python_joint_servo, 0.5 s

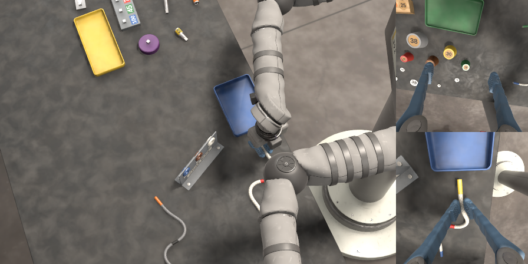R joints 77 -1 -89 90 111 -112 7, 430 128 33, 3 0 -100, -87 -50 -3, 8. L joints 90 7 79 87 46 126 64, 409 644 185, 0 0 -100, 39 -92 0, 124. Camera 502 761 1705, 6 -38 -92, -100 -1 -7
right.servo_j([1.336, -0.017, -1.550, 1.573, 1.939, -1.953, 0.130])
right.gripper.move(0.008)
left.servo_j([1.564, 0.121, 1.374, 1.521, 0.807, 2.206, 1.123])
left.gripper.move(0.124)

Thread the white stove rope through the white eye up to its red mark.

right.servo_j([1.347, -0.085, -1.493, 1.482, 1.810, -1.982, -0.225])
right.gripper.move(0.000)
